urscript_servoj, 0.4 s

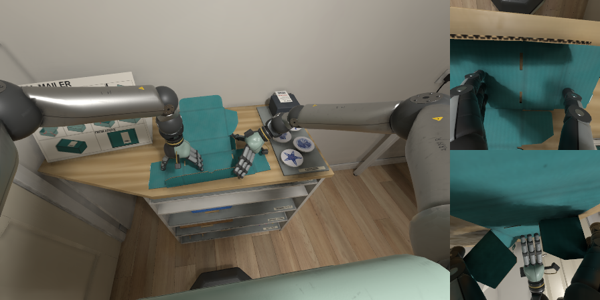R joints 88 42 -121 81 -17 43 -31, 578 -101 30, -7 81 -58, -100 -3 9, 126, tips 0 -103 125, 23 101 129, 0 100 130, -23 103 128. L joints 97 18 -114 86 -69 7 68, 562 99 19, 1 1 -100, 0 100 1, 126, tips 0 76 145, 23 -74 146, 0 -74 147, -23 -74 147. Torso joints 726. Base. Head -8 50. Camera 131 -12 609, 63 -9 -77, -14 -99 0
servoj([1.5302, 0.7273, -2.1055, 1.4193, -0.2965, 0.7566, -0.5327]) # right
rq_move(0) # right
set_thumb([0.000, -0.103, 0.125]) # right
set_index([0.023, 0.101, 0.129]) # right
set_middle([0.000, 0.100, 0.130]) # right
set_ring([-0.023, 0.103, 0.128]) # right
servoj([1.6878, 0.3183, -1.9914, 1.5022, -1.2024, 0.1221, 1.1819]) # left
rq_move(0) # left
set_thumb([0.000, 0.076, 0.145]) # left
set_index([0.023, -0.074, 0.146]) # left
set_middle([0.000, -0.074, 0.147]) # left
set_ring([-0.023, -0.074, 0.147]) # left
set_torso([0.726])
set_base([0.000, 0.000, 0.0000])
set_head([-0.1412, 0.8715])

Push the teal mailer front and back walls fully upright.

servoj([1.5350, 0.7332, -2.1064, 1.4304, -0.2948, 0.7498, -0.5414]) # right
set_thumb([0.000, -0.102, 0.125]) # right
set_index([0.023, 0.097, 0.132]) # right
set_middle([0.000, 0.101, 0.130]) # right
set_ring([-0.023, 0.102, 0.129]) # right
servoj([1.6820, 0.2869, -2.0086, 1.4840, -1.2205, 0.1164, 1.1843]) # left
set_thumb([0.000, 0.075, 0.145]) # left
set_index([0.023, -0.066, 0.149]) # left
set_middle([0.000, -0.073, 0.147]) # left
set_ring([-0.023, -0.072, 0.148]) # left
set_base([0.000, 0.000, -0.0003])
set_head([-0.1397, 0.8713])
